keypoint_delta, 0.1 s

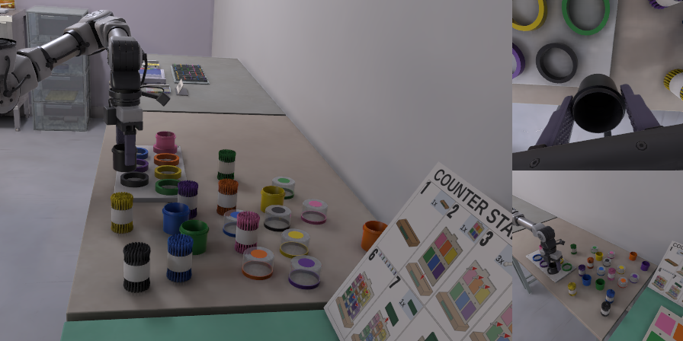R -261 436 1169, 1 100 -1, 47 -1 -88, 57. Base. Camera 544, 3 36 93, 100 -8 0

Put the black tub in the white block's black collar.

R505495546502500497498500505 B500500500
